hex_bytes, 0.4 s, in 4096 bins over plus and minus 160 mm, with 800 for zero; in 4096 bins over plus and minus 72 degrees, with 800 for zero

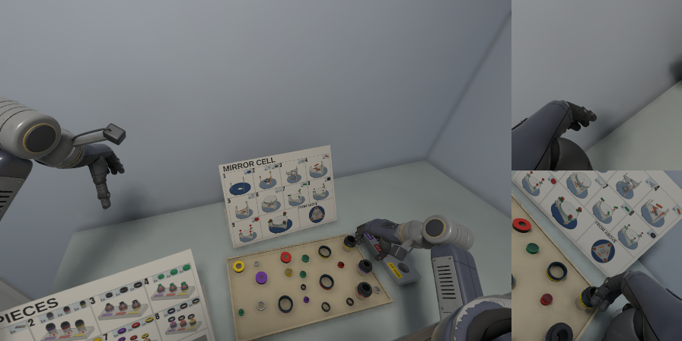R 350 621 386, 0 100 0, -47 0 88, 47, tips 15 16 125, 24 78 125, 6 78 125, -10 40 66, -21 39 60. L -332 352 383, 0 100 0, 24 0 -97, 96, tips 15 12 123, 21 -106 124, 4 -106 125, -13 -107 122, -28 -104 102. Base. Camera 716, 0 63 78, 100 0 0

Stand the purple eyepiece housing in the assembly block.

8BA7338087FD7FB63582C800800800800800800800800800800800800800800800800800800800800800000800800800800800800800800800800800800800800800800800800
